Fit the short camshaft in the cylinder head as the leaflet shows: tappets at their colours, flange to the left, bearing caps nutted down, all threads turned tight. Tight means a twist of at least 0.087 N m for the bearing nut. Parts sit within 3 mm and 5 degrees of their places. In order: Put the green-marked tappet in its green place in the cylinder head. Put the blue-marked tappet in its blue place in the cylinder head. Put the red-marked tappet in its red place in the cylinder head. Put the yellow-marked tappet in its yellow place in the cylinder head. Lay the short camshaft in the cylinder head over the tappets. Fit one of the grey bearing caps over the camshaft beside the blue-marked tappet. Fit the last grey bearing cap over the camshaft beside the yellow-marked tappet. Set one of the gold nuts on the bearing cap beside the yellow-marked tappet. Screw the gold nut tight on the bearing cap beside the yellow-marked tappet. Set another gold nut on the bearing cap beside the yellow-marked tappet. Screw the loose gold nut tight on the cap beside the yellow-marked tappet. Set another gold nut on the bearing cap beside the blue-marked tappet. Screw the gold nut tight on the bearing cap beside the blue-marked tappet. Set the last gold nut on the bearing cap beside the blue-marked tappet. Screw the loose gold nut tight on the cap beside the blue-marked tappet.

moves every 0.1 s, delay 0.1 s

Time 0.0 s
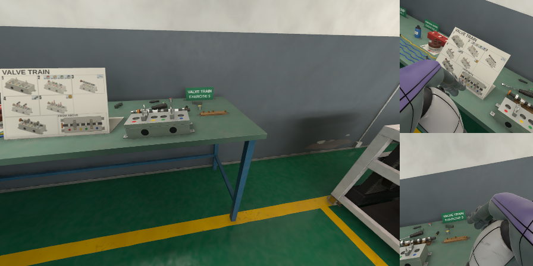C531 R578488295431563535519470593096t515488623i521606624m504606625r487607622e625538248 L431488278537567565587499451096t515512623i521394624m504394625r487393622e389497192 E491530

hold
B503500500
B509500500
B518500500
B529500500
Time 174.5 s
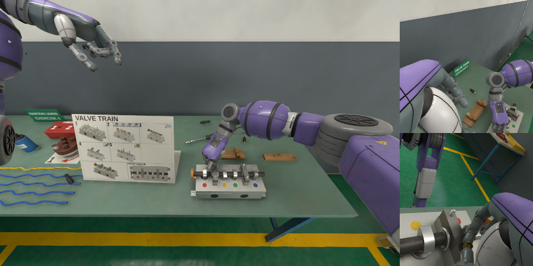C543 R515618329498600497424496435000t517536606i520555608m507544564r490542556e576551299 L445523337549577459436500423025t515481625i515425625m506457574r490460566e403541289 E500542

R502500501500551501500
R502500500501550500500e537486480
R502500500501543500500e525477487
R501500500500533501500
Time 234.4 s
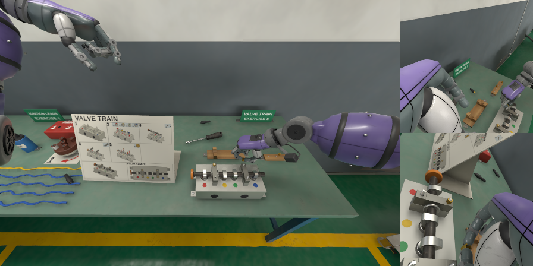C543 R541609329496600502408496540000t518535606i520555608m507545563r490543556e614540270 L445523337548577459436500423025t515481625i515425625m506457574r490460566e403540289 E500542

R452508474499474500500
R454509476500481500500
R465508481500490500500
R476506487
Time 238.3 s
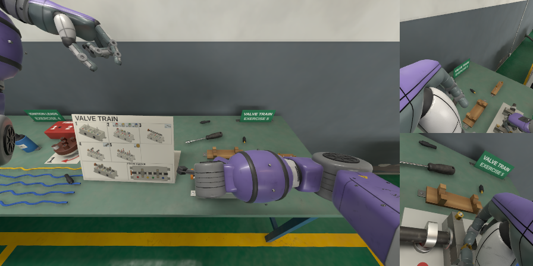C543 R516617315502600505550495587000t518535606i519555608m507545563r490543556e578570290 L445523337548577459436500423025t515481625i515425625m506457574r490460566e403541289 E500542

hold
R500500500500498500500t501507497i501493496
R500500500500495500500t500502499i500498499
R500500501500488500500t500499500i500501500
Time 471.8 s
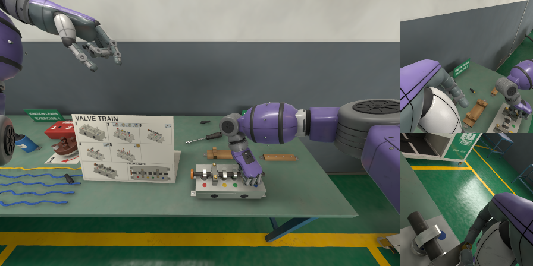C543 R545618314502600496549495413001t517534606i518557608m507543574r490540566e582543298 L445523337549577459436500423025t515481625i515425625m506457574r490460566e403541289 E500542

R500500501500503500500t501508497i502490495m500500497r500500497
R500500502500511500500m500500497r500500497
R500500502500521500500m500500497r500500497
R500500502500534500500m500500497r500500497e512503494
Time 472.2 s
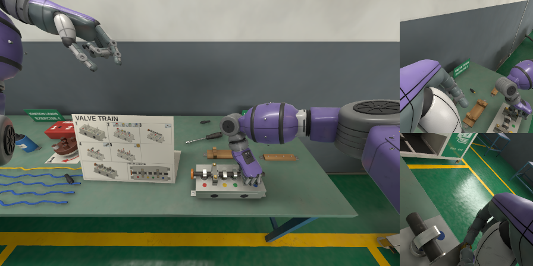C543 R545618314502600496547495412000t518535606i519556608m507543570r490540562e582543298 L445523337549577459436500423025t515481625i515425625m506457574r490460566e403541289 E500542

R500500502500543500500t501507496i501489494m500500497r500501497
R500500502500549500500
R500500502500551500500m500500497r500501498e529503481
R501500503500551500500
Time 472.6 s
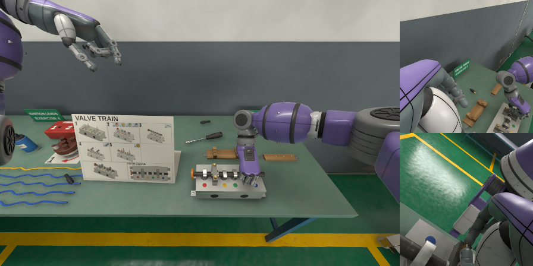C543 R544618314500600495492495400000t518535606i518556608m507543566r490541558e589545294 L445523337549577459436500423025t515481625i515425625m506457574r490460566e403541289 E500542

R501500503500551500500
R501500502500552500500i502490494m500501498r500501499e536498470
R502500502500552500500
R502500502500552500500
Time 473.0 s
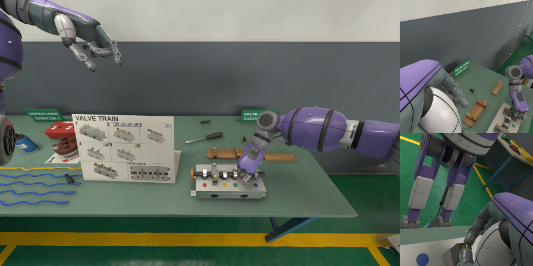C543 R544618315497600496435496424000t518535606i519556608m507543564r490542557e602545284 L445523337549577459436500423025t515481625i515425625m506457574r490460566e403541289 E500542

R502500501500551500500e530493463
R502500501500551500500
R502500501500550500500
R502500500501543501500
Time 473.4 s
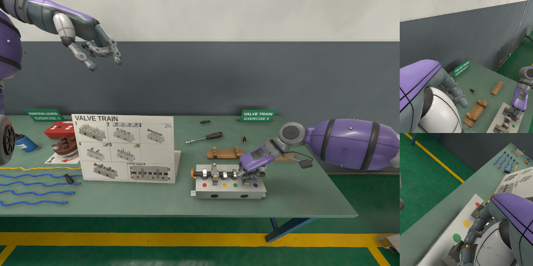C543 R545618316497600499400497493000t518535606i519556608m507544563r490542556e614542270 L445523337549577459436500423025t515481625i515425625m506457574r490460566e403541289 E500542

R502500500501536501500
R501500499500531500500
R501500499500531500500e507502485
R501500499500530501500e506513483
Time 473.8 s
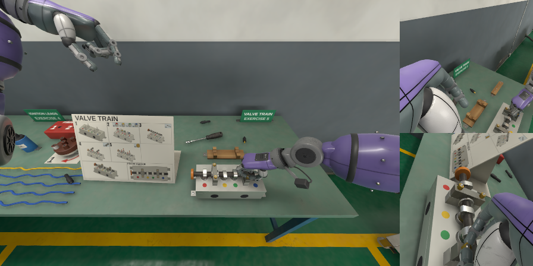C543 R545618316497600502409496541000t518535606i519555608m507544563r490542556e619539261 L445523337549577459436500423025t515481625i515425625m506457574r490460566e403541289 E500542

R501500499500531501500
R501500498500535500500
R501500498500540499500
R500500498500544500500
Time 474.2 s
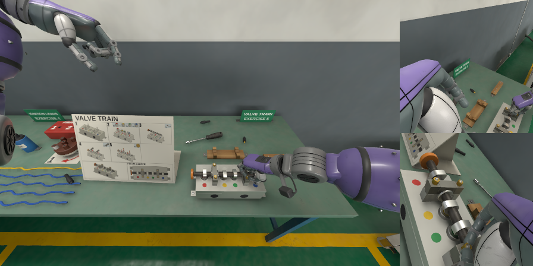C543 R546618316498600503439496579000t518535606i519556608m507544563r490542556e620545256 L445523337549577459436500423025t515481625i515425625m506457574r490460566e403541289 E500542

R500500498501548500500
R500500498501549500500
R500500499501548500500e474527533
R499499499500545500500
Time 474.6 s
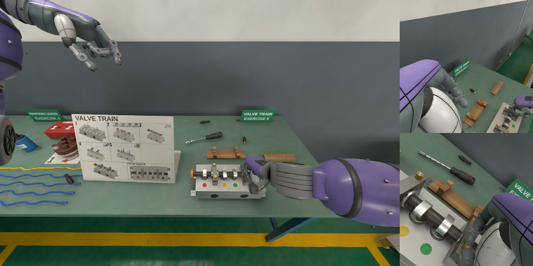C543 R546618315500600505499495600000t518535606i519555608m507544563r490542556e616554262 L445523337548577459436500423025t515481625i515425625m506457574r490460566e403541289 E500542

R499499499500535499500
R499499499500524499500
R499499499500513499500
hold
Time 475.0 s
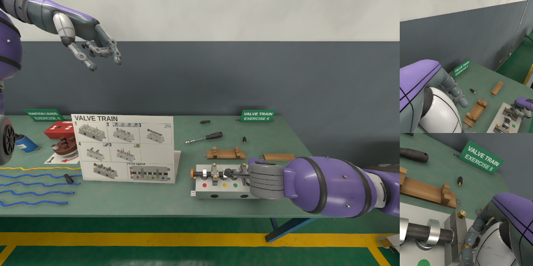C543 R546618315502600505544495589000t518535606i519555609m507544563r490542556e606562272 L445523337548577459436500423025t515481625i515425625m506457574r490460566e403540289 E500542

hold
R499499500499498500500t501507497i502491494m500501500r500501500
R499499500499495500500t500503499i501496498
R499499500500488500500t500499500i500501500m500499500r500499500
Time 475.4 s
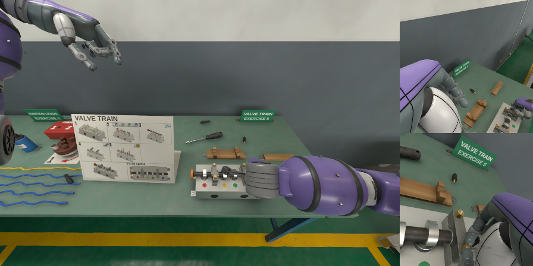C543 R546618315503600504550495586000t518535606i519555609m507545563r490543556e605563272 L445523337549577459436500423025t515481625i515425625m506457574r490460566e403541289 E500542

R499499501500480500500m500499500r500499500
R499499501500469500500t500498500i499502500e523478479
R500500501500460500500t500497500i499502500
R501500501500453501500t500495501i499505499m500500501
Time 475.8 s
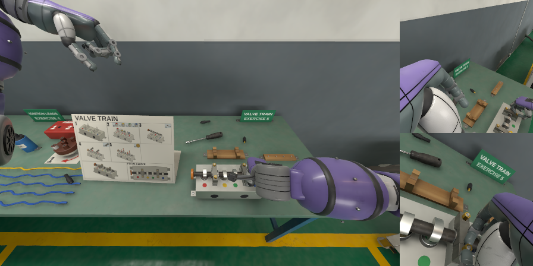C543 R546618315502600504526495597002t517534606i519557609m507544563r490542556e611558268 L445523337549577459436500423025t515481625i515425625m506457574r490460566e403541289 E500542

R501501500499451501500t500495500i499507499m500499505r500499505
R500500500499453501500t500497500m500500507r500498506
R500499501500456501500t500501500i500503500m500501507r500498506e509477490
R500499502500460501500m500500506r500499505
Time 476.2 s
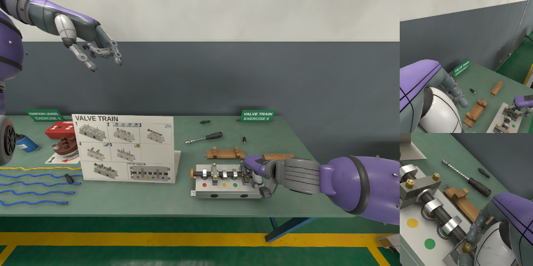C543 R546618315499600503461496592010t517528606i518564608m507543567r490541560e619549257 L445523337549577459436500423025t515481625i515425625m506457574r490460566e403541289 E500542

R500499502500466501500m500500504r500500504e500481507
R499500501500470501500m500499503e497481513
R500500501500471500500
R501500501500471500500
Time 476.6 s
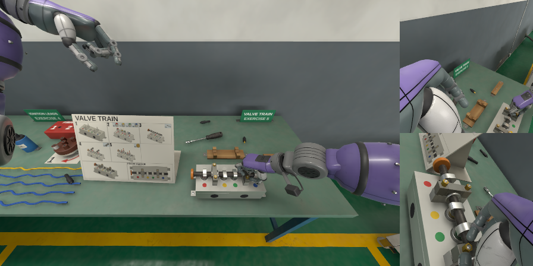C543 R545618315497600502421496561009t517530607i518565608m507544573r490540565e620540259 L445523337549577459436500423025t515481625i515425625m506457574r490460566e403541289 E500542

R499500500500470500500
R499500500500468501500
R498500500500462501500
R498499500500454500500e481507529
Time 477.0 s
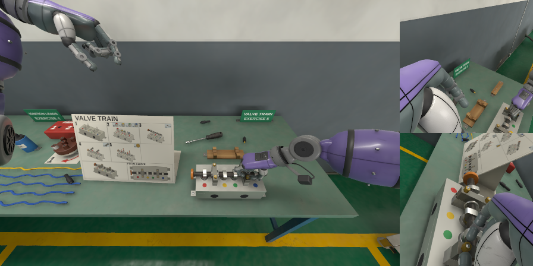C543 R545618316496600501403496524009t517530607i518565608m507543574r490540566e617539264 L445523337549577459436500423025t515481625i515425625m506457574r490460566e403541289 E500542

R497499500500450500500
R498499500500449500500
R499501498499450500500e469505537
R499500499500450500500
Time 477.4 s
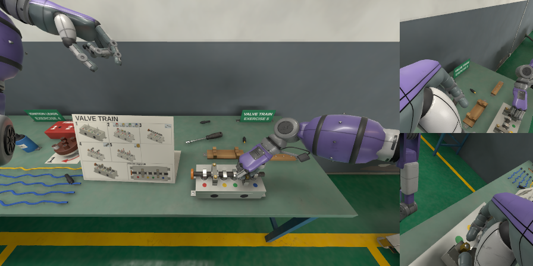C543 R545618316496600498409495459009t517530607i518565608m507543574r490540566e609543277 L445524337548577459436500423025t515481625i515425625m506457574r490460566e403541289 E500542

R499500499500450499500
R499500499500449499500e464499529
R500500499500449499500
R501500499500450499500e468495521
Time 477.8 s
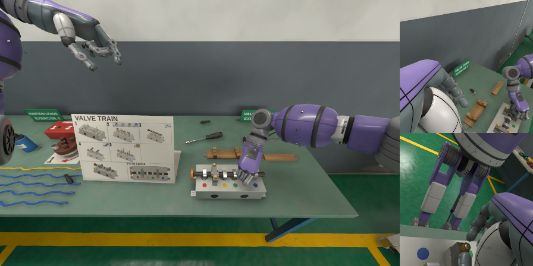C543 R544617315497600496450495414009t517530607i518565608m507543574r490540566e595544289 L445523337548577459436500423025t515481625i515425625m506457574r490460566e403540289 E500542

R501501499500451499500
R501500499501453500500
R501501499501462500500e483495509
R500501500500471499500
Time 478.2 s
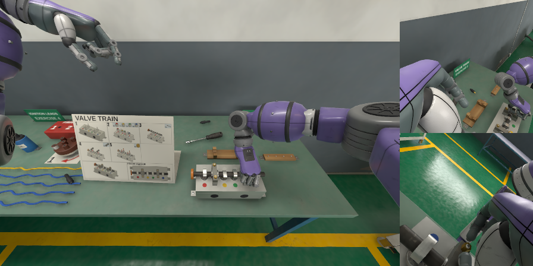C543 R545618314501600495524495403009t517530607i518565608m507543574r490540566e584543297 L445523337549577459436500423025t515481625i515425625m506457574r490460566e403541289 E500542

R500500500500485499500
R500501500500494500500
R501500500
hold
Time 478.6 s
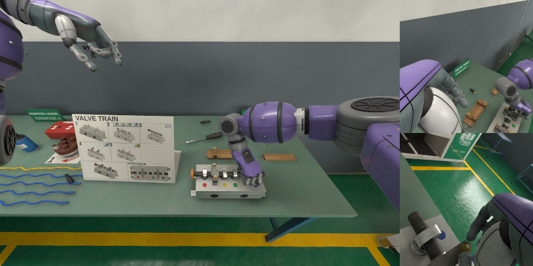C543 R545618315502600496550495413009t517530607i518565608m507543574r490540566e581542299 L445524337549577459436500423025t515481625i515425625m506457574r490460566e403541289 E500542

Rt500502500i500497500
Rt500504500i500495500
Rt500504500i500495500
Rt500503500i501495500
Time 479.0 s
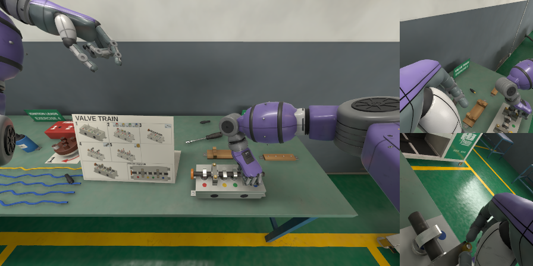C543 R545618315502600496550495413006t517532607i518562608m507543574r490540566e581542299 L445523337549577459436500423025t515481625i515425625m506457574r490460566e403541289 E500542

Rt500502500i501494500
Rt500502500i501494500
Rt500501500i500500499
Rt500501498i500497497
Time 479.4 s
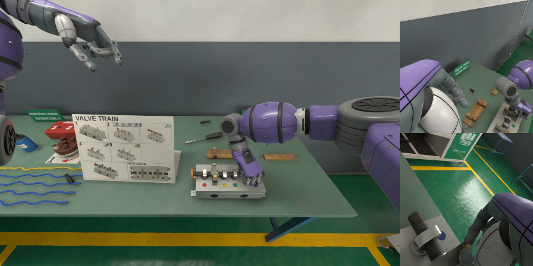C543 R545618314502600496549495413000t517535607i519557609m507543574r490540566e581542299 L445523337549577459436500423025t515481625i515425625m506457574r490460566e403541289 E500542

Rt501505496i501493495m500500497r500500497
Rt501507495i502490495
R500500500500501500500m500500497r500500497
R500500501500508500500t501508496i502490495m500500497r500500497
R499500502500518500500m500500497
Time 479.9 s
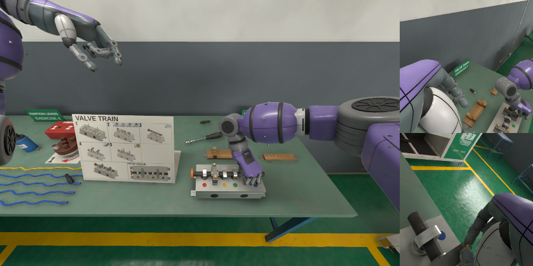C543 R545618314502600496549495413000t518535605i519556608m507543571r490540563e581542299 L445523337549577459436500423025t515481625i515425625m506457574r490460566e403541289 E500542

R499500502500530500500m500500497r500500497
R500500502501540500500m500500497r500501497e518503491
R500500502501548500500
R500500502500550500500m500500497r500501498e528502483
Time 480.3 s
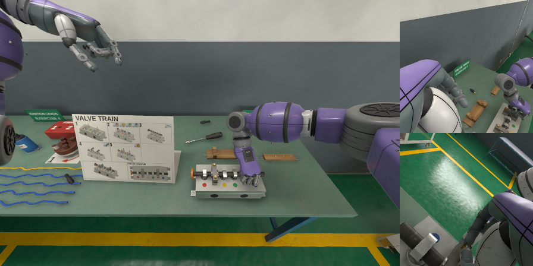C543 R544618314501600495514495401000t518536606i519556608m507543567r490541559e585543296 L445523337549577459436500423025t515481625i515425625m506457574r490460566e403541289 E500542

R501500502500551500500
R501500502500550500500m500501498r500501498
R501500502500552500500e535498471
R501500502500551500500
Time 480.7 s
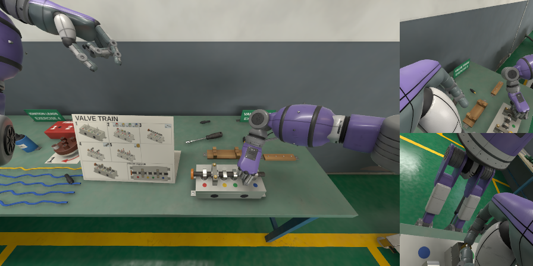C543 R544618315498600496446496416000t518536606i519556608m507543564r490542557e598544288 L445523337549577459436500423025t515481625i515425625m506457574r490460566e403541289 E500542

R502500502500552500500m500501499r500501499
R502500501500551500500e531494464
R502500501500551500500
R502500501501550500500
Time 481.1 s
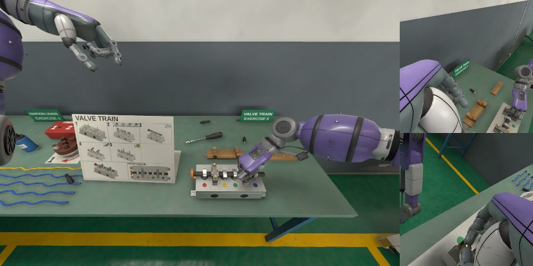C543 R545618316496600498404496472000t518536606i519556608m507545563r490543556e611543274 L445523337549577459436500423025t515481625i515425625m506457574r490460566e403541289 E500542

R502500500501544500500
R502500500501536501500e511489482
R502500500500532501500
R501500499500530501500e507501486
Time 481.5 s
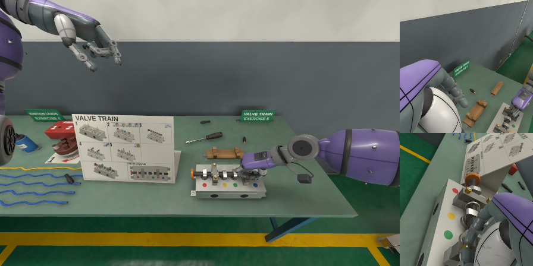C543 R545618316497600502405496532000t518536606i519556608m507545563r490543555e618539264 L445523337549577459436500423025t515481625i515425625m506457574r490460566e403541289 E500542

R500500499500529500500e507514483
R501500498500529500500
R501500498500531500500
R501501498500536500500
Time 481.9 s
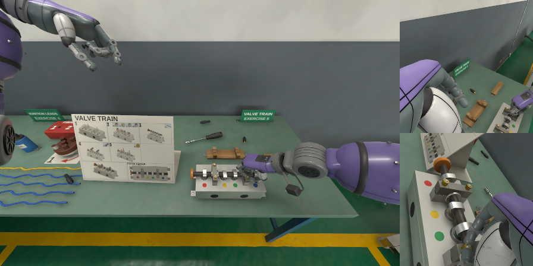C543 R545618316497600503423496564000t518535606i519556608m507545563r490543555e620541257 L445523337549577459436500423025t515481625i515425625m506457574r490460566e403540289 E500542

R500500499500542500500
R500500499500547500500
R500500499500549500500
R500500498500549500500
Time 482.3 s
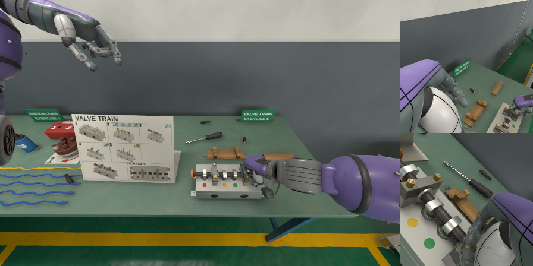C543 R546618315499600504466496594000t518535606i519556608m507545563r490543555e619549259 L445523337549577459436500423025t515481625i515425625m506457574r490460566e403541289 E500542

R500500498500547499500
R499500499500540499500e471522531
R499499499500530499500
R499499499500517499500
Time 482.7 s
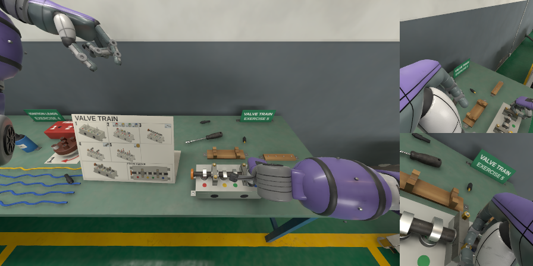C543 R546618315501600505537495593000t518535606i519556608m507545563r490543555e609559270 L445523337548577459436500423025t515481625i515425625m506457574r490460566e403541289 E500542

hold
hold
R499500500499498500500t500505498i501493496
R499500500499495500500t500502499i500497498
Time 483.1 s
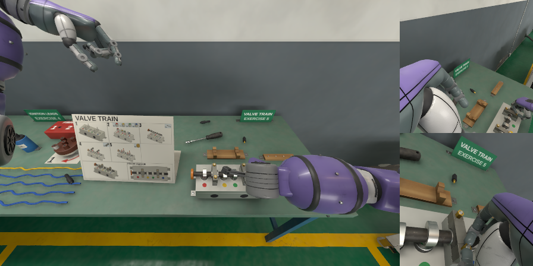C543 R546618315502600505551494586000t518535606i519556608m507545563r490543555e605562274 L445523337549577459436500423025t515481625i515425625m506457574r490460566e403541289 E500542

R500499500499488500500t500499500i500501500
R500499500499480500500t500499500
R500499501500468500500t500498500i500502500
R500500501500459500500t500498500i500502500
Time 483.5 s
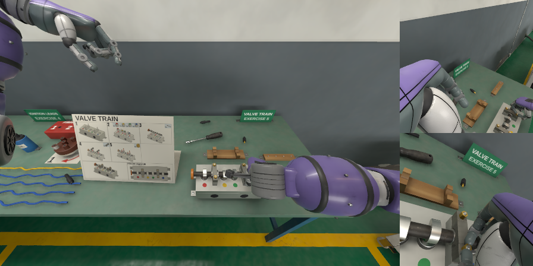C543 R546618315502600504537496593002t518534606i519557609m507545563r490543555e609559271 L445523337549577459436500423025t515481625i515425625m506457574r490460566e403541289 E500542

R501500500500453500500t500495501i500505500m500500501r500500501e527472468
R501500501500452501500t500495500i499506499m500499505r500498505
R500500501500453501500t500497500m500500506r500499505
R499500501500456501500t500501500m500500506r500499505e508479490
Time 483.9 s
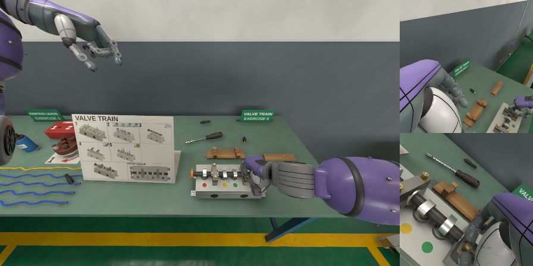C543 R546618315500600504476496597009t517529607i518562608m507545565r490543557e618549259 L445523337549577459436500423025t515481625i515425625m506457574r490460566e403541289 E500542

R499500500500460501500m499500506r500499505
R500499501500466501500t500501500r500499505
R500500501499469501500r500499504
R500500502500470500500m500500502
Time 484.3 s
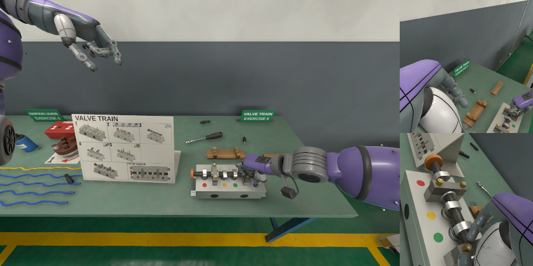C543 R545618315497600503427496568009t517530607i518564608m506544572r490541564e620542257 L445523337549577459436500423025t515481625i515425625m506457574r490460566e403541289 E500542

R500500502500469500500
R499499500500468500500e494507511
R498499499500466500500
R498500499499460501500
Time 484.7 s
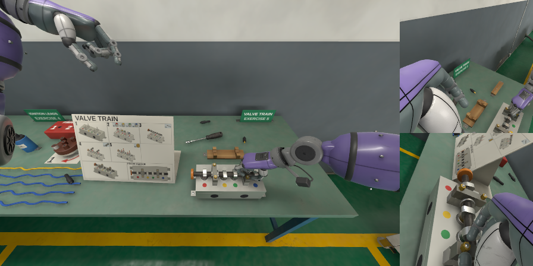C543 R546618316496600502405496532009t517530606i518564608m506544574r490540566e618541262 L445523337549577459436500423025t515481625i515425625m506457574r490460566e403541289 E500542

R498500500499454501500
R498500499500450501500
R498500499500449500500
R499500499500452500500e470503535
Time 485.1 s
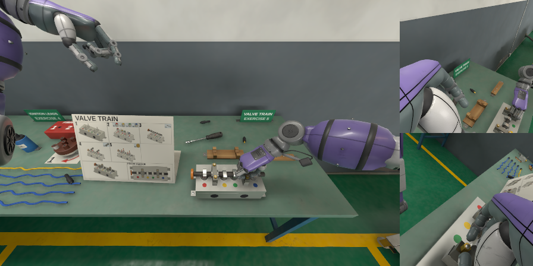C543 R545618315495600499405495471009t517530606i518564608m506544574r490540566e611546273 L445523337548577459436500423025t515481625i515425625m506457574r490460566e403541289 E500542

R499500500500455500500
R500501500500463499500
R500501499500473499500
R501500500500487499500
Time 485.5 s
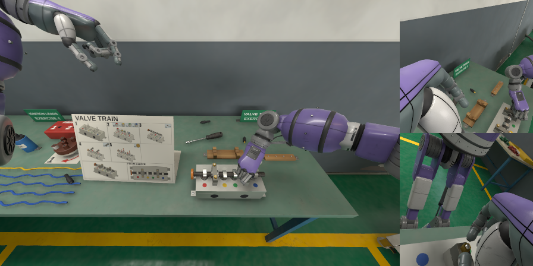C543 R544618315496600496439495421009t517530606i518564608m506544574r490540566e600547285 L445523337548577459436500423025t515481625i515425625m506457574r490460566e403541289 E500542

R501500500
hold
hold
R500501500501491500500t500503500i500497500
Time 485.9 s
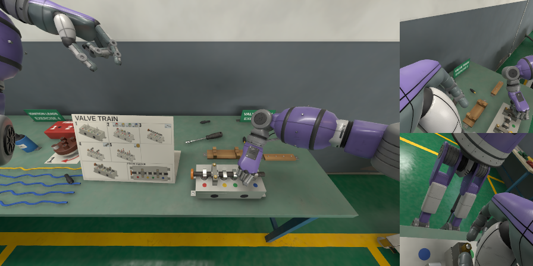C543 R545618315498600495449495414009t517530606i518564608m506544574r490540566e597547287 L445523337549577459436500423025t515481625i515425625m506457574r490460566e403541289 E500542

R500501500501484500500t500505500i501495500e490497509
R499500500500488500500
Ri501495500
R500500500500499500500i500495500
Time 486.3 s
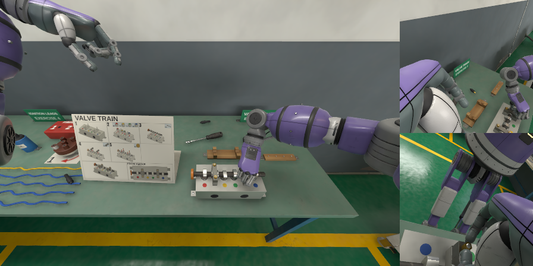C543 R545618315498600496462495408003t517534606i518560608m506544574r490540566e595547289 L445523337549577459436500423025t515481625i515425625m506457574r490460566e403541289 E500542

R500500500500500500500t500501500i500495500
R500500500500506500500t500502500i500500499
R500500500500513500500t500498499i500499499
R501500500500520500500t501506496i502492495m500500499r500500499
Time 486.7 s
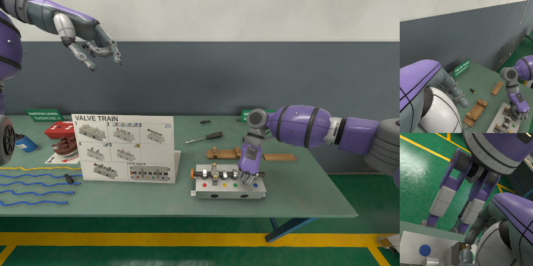C543 R545618315498600496458495409001t517535607i518558608m506544574r490540566e595547289 L445523337549577459436500423025t515481625i515425625m506457574r490460566e403541289 E500542

R501500500500524500500t502514491i503484491m500500497r500500497
R501500501500527500500t503520488i504481487
R501500501500527500500m500500497r500500497e518497483
R501500500500527500500i504480486m500500497r500500497
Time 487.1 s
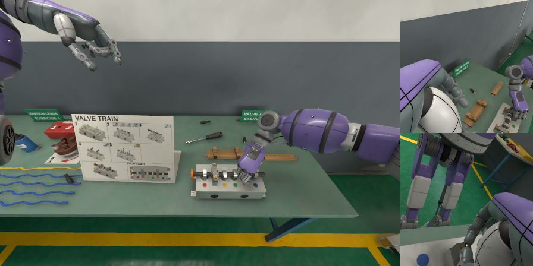C543 R545618315497600497430496429000t518536605i519557608m506544572r490540563e601547284 L445523337549577459436500423025t515481625i515425625m506457574r490460566e403541289 E500542

R501500500500527500500m500500497
R501501500500526500500m500500497r500500497
R501501500500527500500m500500497r500501497
R501501501500527500500e516495481
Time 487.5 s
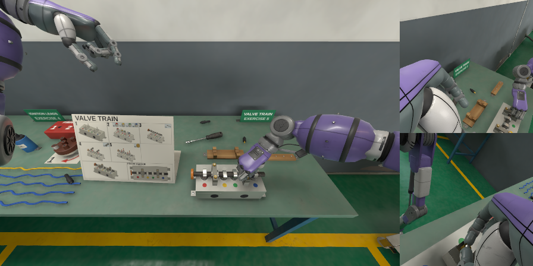C543 R545618315496600498409496459000t518536606i519556608m506544568r490540560e608546276 L445523337549577459436500423025t515481625i515425625m506457574r490460566e403541289 E500542

R501501501500527500500m500500497r500501498
R501501501500527500500
R501501502500527501500m500500497r500501498
R501501502501522501500
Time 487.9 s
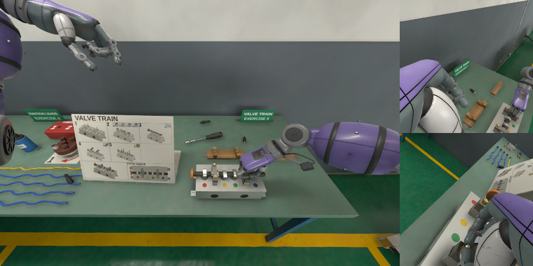C543 R545617315496600499400496497000t518536606i519556608m506544565r490542557e614544269 L445523337549577459436500423025t515481625i515425625m506457574r490460566e403541289 E500542

R501501502501517500500
R500501502500510500500
hold
hold
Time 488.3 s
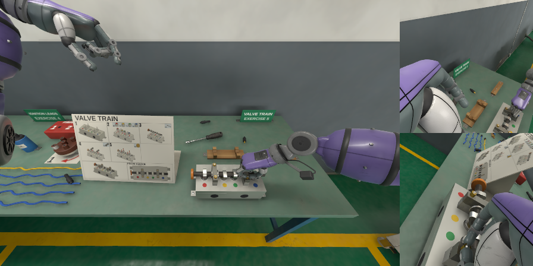C543 R545618316495600501402495517000t518536606i519556608m506544563r490542556e617543264 L445523337549577459436500423025t515481625i515425625m506457574r490460566e403541289 E500542

Rt502515491i504484489m500501500r500501500
R500501501t500505497i501494497m500501500r500501500
Rt500499500i500501500m500499500r500499500
R500501500500500499500m500499500r500499500
Rt500498500i500502500
